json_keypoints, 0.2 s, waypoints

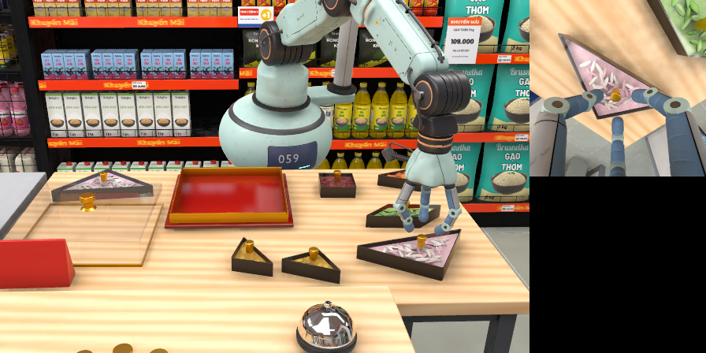R 630 53 899, 0 0 -100, 0 100 0, 44, tips 0 -30 147, 26 15 147, -26 15 147. Base. Camera 1453 -523 1414, -87 28 -40, 30 95 0
{"arm": {"points": [630.2, 53.0, 1019.0, 630.1, 21.3, 898.9, 630.1, 85.4, 899.1], "thumb": [0.0, -30.3, 146.9], "index": [25.9, 15.0, 146.7], "middle": [-26.0, 14.9, 146.7]}, "base": [0.0, 0.0, 0.000]}

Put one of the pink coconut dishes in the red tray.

{"arm": {"points": [630.7, 52.1, 1013.0, 630.6, 26.3, 892.9, 630.6, 78.7, 893.0], "thumb": [0.0, -24.0, 147.0], "index": [20.8, 11.9, 146.7], "middle": [-20.8, 11.9, 146.7]}}
